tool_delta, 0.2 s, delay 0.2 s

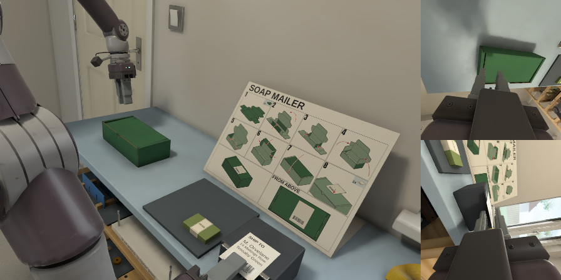R 84 403 352, 68 -1 74, -1 -100 0, 20. L -254 347 967, 17 97 -19, 66 -25 -71, 26. Base. Camera 479, 5 43 90, 99 -11 0

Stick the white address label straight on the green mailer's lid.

R500500500500500500480 L500500500 B500500500
